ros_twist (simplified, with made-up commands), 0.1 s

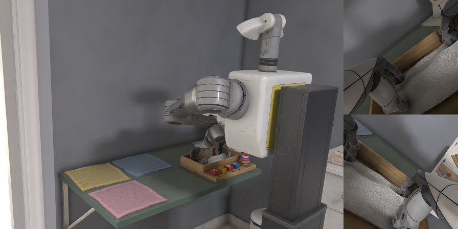R 561 -414 29, 5 0 -100, 100 -1 5, 55, tips 13 16 134, 25 87 135, 7 87 135, -12 87 132. L 559 -223 29, 5 0 -100, -100 0 -5, 46, tips 14 -20 134, 25 -83 136, 6 -82 135, -12 -83 131. Base. Camera -603 1005 669, 74 -64 -22, -65 -76 4

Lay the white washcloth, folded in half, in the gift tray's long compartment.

right_twist: {linear: {x: 0.004, y: 0.000, z: 0.000}, angular: {x: 0.00, y: 0.00, z: 0.00}}
right_gripper: {position: 0.062}
right_thumb: {thumb_x: -0.001, thumb_y: -0.011, thumb_z: -0.001}
right_index: {index_x: 0.000, index_y: 0.000, index_z: 0.000}
right_middle: {middle_x: 0.000, middle_y: 0.010, middle_z: -0.002}
right_ring: {ring_x: 0.000, ring_y: 0.000, ring_z: 0.000}
left_twist: {linear: {x: 0.010, y: -0.001, z: 0.004}, angular: {x: 0.00, y: 0.00, z: 0.00}}
left_gripper: {position: 0.057}
left_thumb: {thumb_x: -0.001, thumb_y: 0.015, thumb_z: 0.001}
left_index: {index_x: 0.000, index_y: -0.010, index_z: 0.003}
left_middle: {middle_x: 0.000, middle_y: -0.016, middle_z: 0.001}
left_ring: {ring_x: 0.000, ring_y: -0.014, ring_z: 0.000}
cmd_vel: {linear: {x: 0.000, y: 0.000}, angular: {z: 0.00}}
